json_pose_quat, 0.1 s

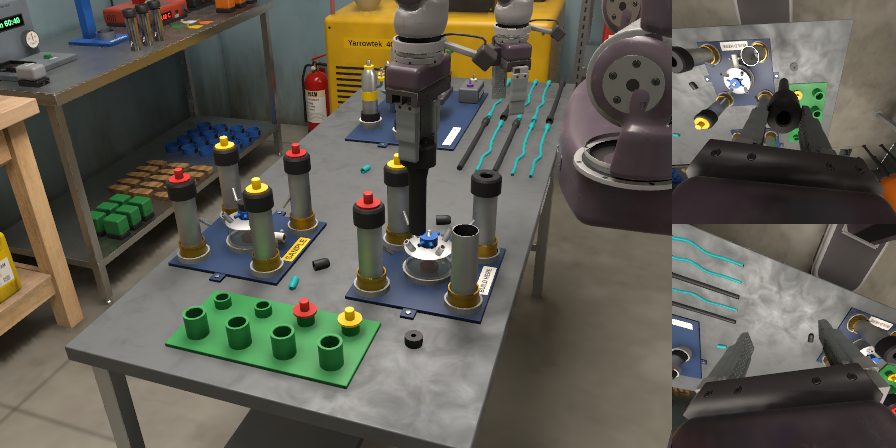R 287 -375 231, 0 0 -100, -49 87 0, 92. L 337 110 321, 1 1 -100, 23 97 2, 43. Base. Camera 99 947 681, 36 -80 -48, -92 -38 -6
{"right": {"position": [0.287, -0.375, 0.231], "rotation": [0.001, 0.255, -0.967, 0.001], "gripper": 0.092}, "left": {"position": [0.337, 0.110, 0.321], "rotation": [0.004, 0.115, 0.993, 0.008], "gripper": 0.043}, "base": [0.000, 0.000, 0.000]}

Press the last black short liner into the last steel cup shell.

{"right": {"position": [0.286, -0.375, 0.231], "rotation": [0.000, 0.255, -0.967, 0.002]}, "left": {"position": [0.304, 0.066, 0.335], "rotation": [0.000, 0.115, 0.993, 0.003], "gripper": 0.042}}
